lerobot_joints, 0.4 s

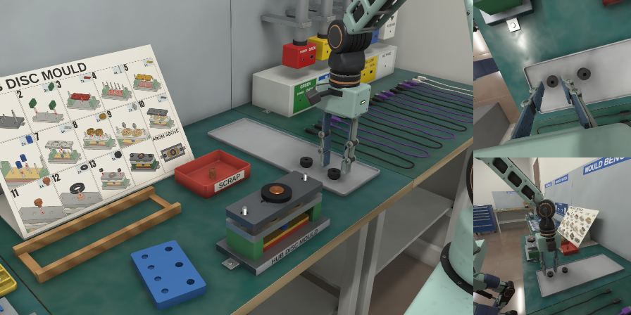R joints 43 28 12 109 -7 44 -112, 415 -251 48, 0 1 -100, 100 -9 0, 43. Torso joints 281. Base. Camera -21 633 561, 56 -69 -46, -77 -63 0
{"j1.pos": 42.8, "j2.pos": 27.9, "j3.pos": 11.6, "j4.pos": 109.3, "j5.pos": -7.3, "j6.pos": 43.9, "j7.pos": -111.7, "grip.pos": 31, "t1.pos": 280.8, "forward.pos": 0.0, "left.pos": 0.0, "turn_left.pos": 0.0}

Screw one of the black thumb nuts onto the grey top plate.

{"j1.pos": 42.4, "j2.pos": 29.5, "j3.pos": 11.3, "j4.pos": 109.7, "j5.pos": -7.8, "j6.pos": 41.8, "j7.pos": -111.3, "grip.pos": 31, "t1.pos": 280.8, "forward.pos": -0.1, "left.pos": 0.1, "turn_left.pos": 0.0}
